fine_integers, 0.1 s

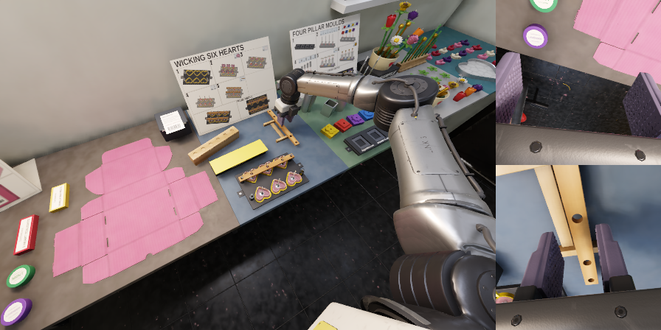R 578 -520 847, 0 0 -100, -17 -98 0, 32. L 620 407 1043, 0 0 -100, 0 -100 0, 94. Camera 215 -42 1401, 42 -32 -85, -61 -79 0
57816,-52033,84730,-31275,2754,51,3233,61999,40704,104292,31415,18,-3,9400

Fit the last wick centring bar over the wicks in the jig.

57808,-52051,83932,-31280,2738,35,3233,62006,40723,104313,31414,15,0,9400
